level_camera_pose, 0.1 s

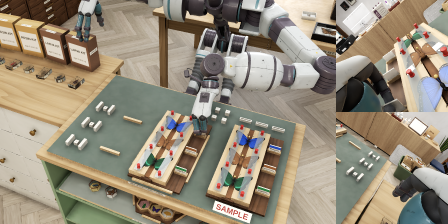R -329 755 1366, 0 100 0, -38 0 -93, 119, tips 21 -14 152, 30 130 154, 6 130 155. L 124 940 925, 7 98 -17, 28 14 95, 0, tips 24 -47 132, 28 -66 135, 9 -55 79. Base. Camera 988, 0 67 74, 100 0 0
R418689592500600500462500407119t500500500i500500500m500500500 L531735481507598483528514595000t500500500i500500500m500500500 B500500500

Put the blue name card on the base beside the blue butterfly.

L531736481504599484527514595000t501496498i500504498
